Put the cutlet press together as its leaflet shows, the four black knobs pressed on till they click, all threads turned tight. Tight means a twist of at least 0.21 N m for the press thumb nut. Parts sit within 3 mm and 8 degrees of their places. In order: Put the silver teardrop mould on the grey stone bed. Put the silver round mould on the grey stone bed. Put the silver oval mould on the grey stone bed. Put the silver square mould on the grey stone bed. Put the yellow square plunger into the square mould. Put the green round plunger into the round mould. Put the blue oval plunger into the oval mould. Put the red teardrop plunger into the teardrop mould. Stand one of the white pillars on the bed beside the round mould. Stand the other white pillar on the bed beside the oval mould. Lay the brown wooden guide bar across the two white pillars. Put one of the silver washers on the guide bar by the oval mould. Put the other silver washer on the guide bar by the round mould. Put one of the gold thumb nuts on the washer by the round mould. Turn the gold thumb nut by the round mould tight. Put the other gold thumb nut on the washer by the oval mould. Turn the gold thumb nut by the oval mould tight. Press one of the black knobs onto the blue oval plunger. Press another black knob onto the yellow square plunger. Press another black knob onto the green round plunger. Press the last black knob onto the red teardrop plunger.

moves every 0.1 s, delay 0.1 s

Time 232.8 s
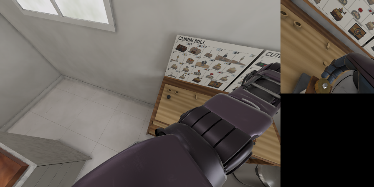C557 R600664303500600500541500591033t512516604i520562605m505561605r492536548l482535544e601557296 E470557

R499500500500444500500r500498506l501498504
R499500500500440500500t501500500l500500503
R499499499500439500500r500499504
R499499499500438500500l500500501
R499499500500439500500r500500502l500500501
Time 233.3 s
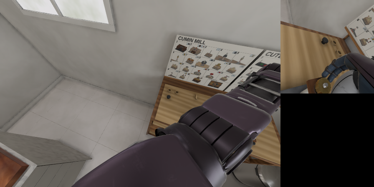C557 R599664303500600500446500584034t513516604i520562605m505563605r492534554l482534548e601556296 E470557

R499500500500446500500
R499500500500455500500
R499500500500471500500l501499501
hold
hold
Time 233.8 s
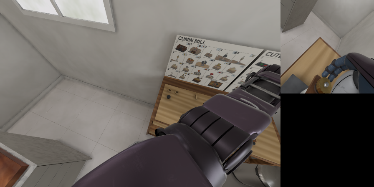C557 R600664303500600500406500535034t513516604i520562605m505563605r492534556l482533550e601558296 E470557

hold
hold
R498499500
hold
R498500500
R498500500
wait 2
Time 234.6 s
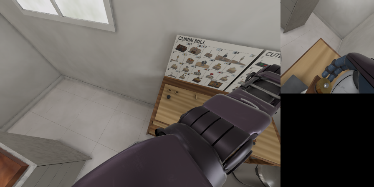C557 R599664303499600500407499536034t513516604i520562605m505563605r492534556l483533550e601558296 E470557

R498499501t500505500i499494500m500491500
R498499502
Rt500505500i500494500m500496500
Rt500504500i500495500m500501500
Rt500502499i500498499m500498499
R499500500500503500500t500508498i499496499m500495499r500500498l500500499
R498500500500517500500t501514496i499493497m500492497l500500498
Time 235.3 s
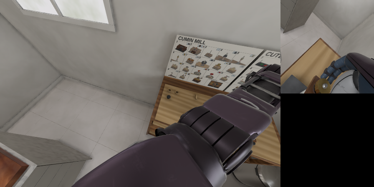C557 R599664304499600500407499536024t513520604i520557606m505556605r492534556l483533550e601558296 E470557

R498499500500529500500t501516496i499492498m500493498r500500497
R499499500500525500500t501511498i499494499m500495499l501500498
R499499500500512499500t503511498r500500498l501500498
Rt504511497m500494498r500500498
Rt505513497i499493498r500500498l500500498
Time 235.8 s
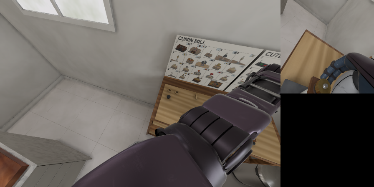C557 R599664304500600500421500562021t510522604i520555605m505555605r492533552l483533547e601557296 E470557

Rt505515496m499492497r500500498l500500498
Rt506516496i498492498r500500498
Rt506519494i498490497m499490496r500500498l500501498
R499500500500503500500t507529488i497485494m500486493
R499500500500506500500t507531487i497484494m500485493r499501498
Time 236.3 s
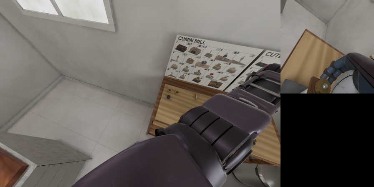C557 R599664304500600500421500562020t512522604i520555605m505554605r492533549l482533544e601557296 E470557

R499499500500508500500t506533486i497482494m499484493l500501499
R498499500500509500500
R498499500500509500500i497482493r500501499
R499499501500508500500t507530487i497484494m501486494
R499500501500508500500t507526490i498486495m501488495r500501499l500501500
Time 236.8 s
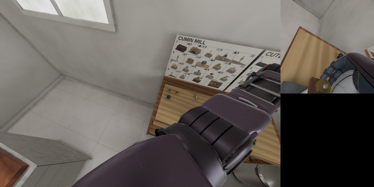C557 R599664303500600500430500572019t511522604i520554605m503554605r492534548l482535543e601557296 E470557

R499500501500508500500t507523492i499488496m501489496r500501499
Rt506521493i498489496m500490496
Rt506519494i498490497m500491497r500501500
R499500500500501500500t506517495i498491497m500492497
Rt506516495
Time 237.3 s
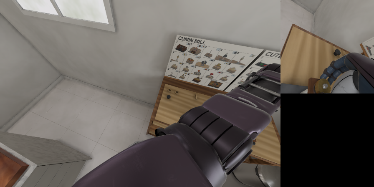C557 R599664304499600500436500577020t512522604i521555605m505554605r492536547l482536543e601557296 E470557

Rt506518495
R498499500500502500500t507521493i497488496m500490496
R498499500500505500500t507526490i497486495m499487494
R499500500500507500500t507528489
R499500500500508500500i497485495
R499499500500509499500t508529488m500486494
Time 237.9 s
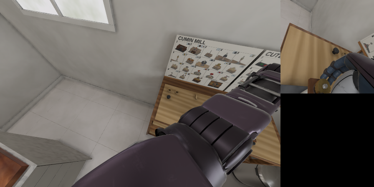C557 R599664304499600500441499581020t512522604i520555605m504554605r492536547l482536543e601557296 E470557

R499499500500509499500i497484494
R499500500500508500500
R499500500500508500500t508527490i498485495m500487495
R498499500499507500500t507525491i498486495m499488495
Rt508524492i498487496m499489496
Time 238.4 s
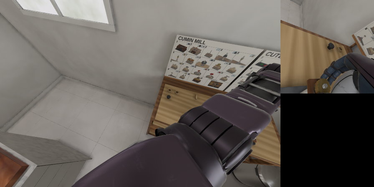C557 R599664304500600500453500588020t512522604i520555605m506554605r492536547l482536543e601556296 E470557

R498500500500502500500t508521493i498488496m499490496
Rt508520494i498489497
Rt509519494i498490497m500491496
Rt509518495
R498500500500503500500
R498499500500505500500t509522493i498489496m499490496
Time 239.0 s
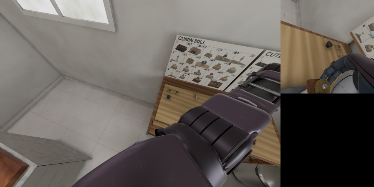C557 R599664304500600500455500589021t512521605i520555605m506554605r492536547l482536543e601556296 E470557

R498499499500507500500t509524492i498488496
R499500499500507500500t509526490i498487496m499489495
R499500500500508500500t509528489i498486495m499488494
R498499500500508500500t509528489
R498499500500507500500m500487494
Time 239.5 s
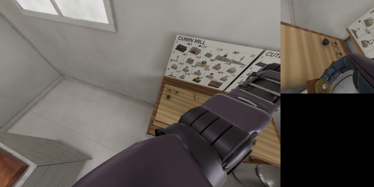C557 R599664304499600500465500594020t512522604i520555605m504554605r492536547l482536543e601556296 E470557

R498499500500507500500
hold
Rt509526490m500489495
Rt509525491m499490496
Rt510524491i498487495
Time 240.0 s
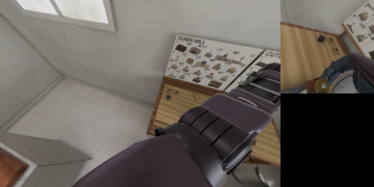C557 R599664303499600500472500596020t512522604i520555605m505553605r492536547l482536543e600556296 E470557

Rt510523492i498487496
R497499500500501500500t510522493i498488496m500491497
R497499500500503500500t510522492
R496499500500505500500i497487496
R496500500500506500500t509521493
R497500500500505500500t510521493i498488496
R497499500500505500500
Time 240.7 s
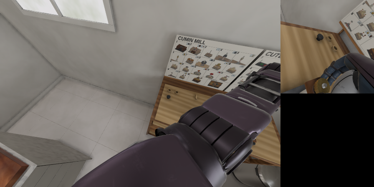C557 R599664303499600500477500597020t512522604i520555605m505553605r492536547l482536543e600556296 E470557

R497499500500504500500
R496500500500503500500
hold
hold
R496499500500502500500
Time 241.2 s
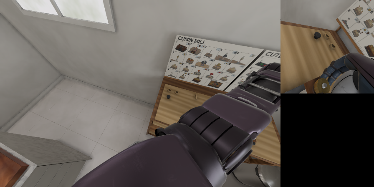C557 R599664304500600500482500598020t512522604i521555605m505553605r492536547l482536543e600556296 E470557

R496499500500504500500
R496499500500505500500
R496500500500506500500t511520493i497488496m499492496
R497500500500506500500
R497499500500505500500
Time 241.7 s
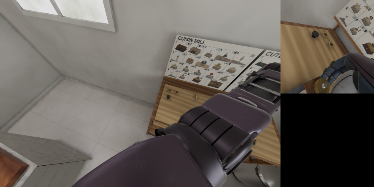C557 R599664303500600500488500599020t512522604i520555605m505553605r492536547l482536543e600556296 E470557

Rt511523492i498487496m500491497
R497499500500502500500t511526490i498485495m500490496
Rt512527490
Rt512526490
Rt512525491
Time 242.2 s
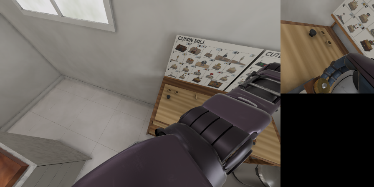C557 R599664303500600500492500600019t512522604i521555605m504552605r492536547l482536543e600556296 E470557

R496500500500502500500t512523492i497486495m501492496
R496500500500503500500t512522493m501492497
R496499500500505500500t511521493i497487496m500493497
R496499500500505500500t511520493i497488496
R496500500500506500500
R497500501500505500500t510520494
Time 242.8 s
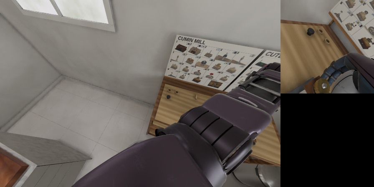C557 R599664303500600500497500600020t515522604i519555605m504553605r492536547l482536543e600556296 E470557

R498499501500504500500t504524491i498486495m500489495
Rt504529488i498484494m500486494
Rt504531487i498483494
R499500500500501500500m501486493
Rt504531486
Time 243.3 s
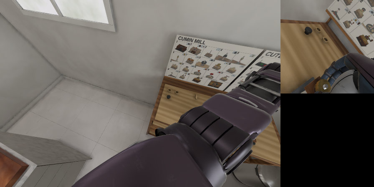C557 R599664304500600500501500600019t516522604i519554605m504553605r492536547l482536543e601556296 E470557

Rt504530488i499484495m501487494
Rt503528489i499485495m500488495
Rt502526490i498486495
R498499500500501500500t501522493i497488496m500490496
R499499501500503500500t501519494i497490496m500492496
R499500500500505500500t501517495i498491497m500492497
R499500500500505500500t501516495i499492497m500493497
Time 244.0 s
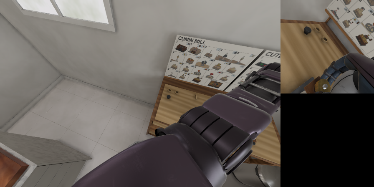C557 R599664303499600500504500600020t515521605i519554605m505554605r492536547l482536543e601556296 E470557

R499500500500505500500t501519494i499491497m500492497
R499500500500505500500t502525491i498487496m499488495
R499499500500504500500t503530488i497485495m499486494
Rt504531487i497484494m499485493
hold
